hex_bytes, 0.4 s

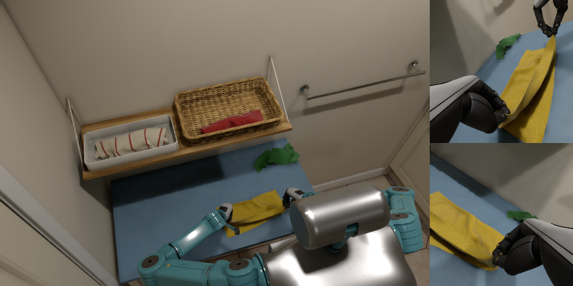R 275 1315 661, -23 97 -8, -34 0 94, 0, tips 15 44 123, 21 56 126, 5 46 121. L 15 1310 594, 10 99 -2, -22 0 -98, 0, tips 11 -49 120, 20 -51 123, 3 -54 124. Base. Camera 1386, -3 79 61, 100 3 0

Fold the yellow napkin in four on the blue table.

8BBB1E62982084876EFFF8008008008008008008008008006CF6636418508CC5E1FFF800800800800800800800800800800800800
